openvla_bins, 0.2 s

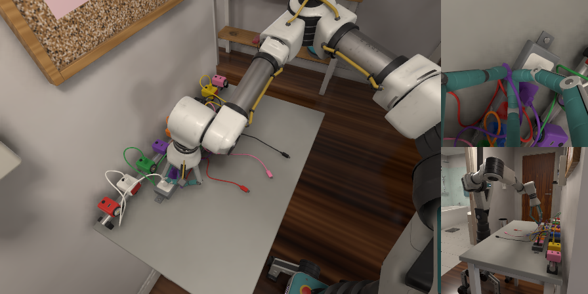R -126 100 722, -23 53 82, -84 -53 10, 3, tips 0 -17 198, 3 0 200, -4 0 200. Base. Camera 681, -4 -62 -79

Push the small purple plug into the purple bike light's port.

133 110 113 128 130 127 12 128 125 129 131 130 130 125 130 130 128 128 128
